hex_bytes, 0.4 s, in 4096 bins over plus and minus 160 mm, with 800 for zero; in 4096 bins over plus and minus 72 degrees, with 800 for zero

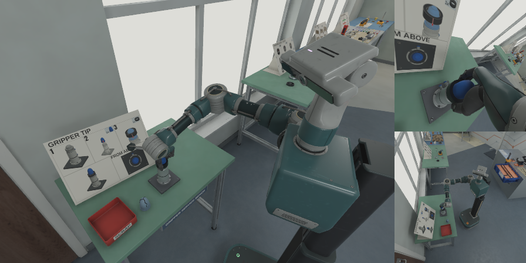R -148 712 652, 1 100 0, 10 0 100, 49, tips 13 13 124, 23 79 125, 6 76 125, -11 43 56, -22 42 51. Base. Camera 844, 1 63 78, 100 -1 0

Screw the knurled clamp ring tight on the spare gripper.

7F67F78058028069CBA6C7FD7F180180180E800800800800800800800800800800800800800
